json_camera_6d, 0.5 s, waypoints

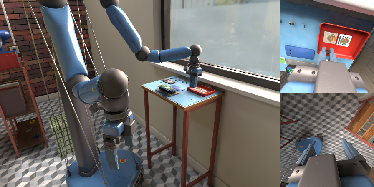R -55 179 568, 6 92 39, -38 38 -84, 94. L 345 -54 1231, 6 92 40, 53 31 -79, 14. Base. Camera 495, -6 -92 -39
{"right": {"position": [-0.055, 0.179, 0.568], "rotation": [0.925, 0.099, -0.367, -0.375, 0.385, -0.843], "gripper": 0.094}, "left": {"position": [0.345, -0.054, 1.231], "rotation": [0.846, -0.257, 0.467, 0.530, 0.308, -0.790], "gripper": 0.014}, "base": [0.000, 0.000, 0.000]}

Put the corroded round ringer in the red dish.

{"right": {"position": [-0.055, 0.179, 0.568], "rotation": [0.925, 0.099, -0.367, -0.375, 0.385, -0.843], "gripper": 0.094}, "left": {"position": [0.347, -0.043, 1.237], "rotation": [0.846, -0.257, 0.467, 0.530, 0.308, -0.790], "gripper": 0.010}, "base": [0.000, 0.000, 0.000]}
